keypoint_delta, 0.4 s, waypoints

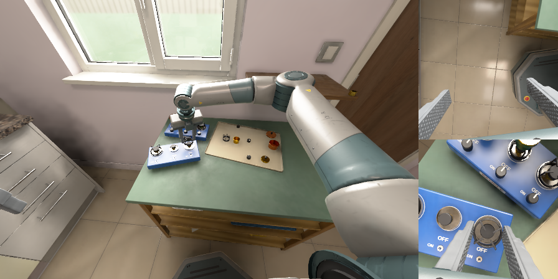R -105 482 513, -8 97 21, 93 0 36, 48. L -504 329 113, 0 100 0, 99 0 17, 128. Base. Head -10 43. Camera 1354, 0 69 73, 100 0 0

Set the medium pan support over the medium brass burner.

R500523500509500503490500496 L500500500500500500500500500 B500500500
